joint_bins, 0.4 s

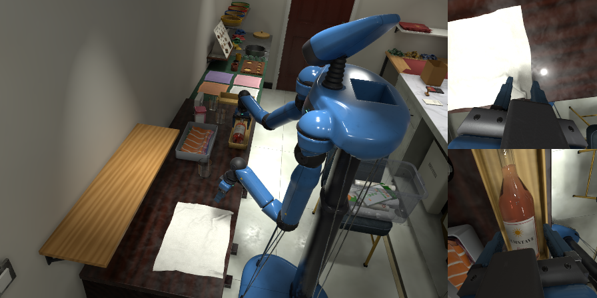R joints 55 39 59 0 -98 34, 412 -685 89, 0 0 -100, -100 -2 0, 86. L joints -33 -3 121 -10 -103 10, 414 44 106, 31 0 -95, -32 -94 -10, 40. Torso joints 789. Base. Camera 257 1257 1247, 11 -81 -57, -98 -18 7

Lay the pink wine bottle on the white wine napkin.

128 128 116 128 139 128 222 128 128 128 128 128 128 108 128 128 128 128
